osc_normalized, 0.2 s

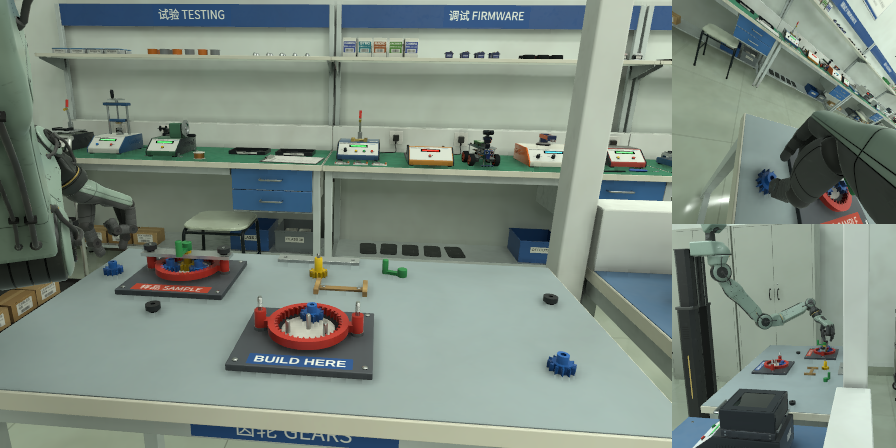R 691 269 64, 2 -3 -100, 87 -50 3, 18, tips 19 30 149, 20 82 150, 8 52 90, -14 49 80. Base. Camera -249 -301 415, 96 8 -29, 8 -100 2

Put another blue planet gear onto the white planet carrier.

[0.003, 0.003, -0.035, 0.000, 0.000, 0.000, 0.68, 0.000, 0.000, 0.000, 0.000, 0.000, 0.000, 0.000, 0.000, 0.000, 0.000, 0.000, 0.000, 0.000, 0.000, 0.000]
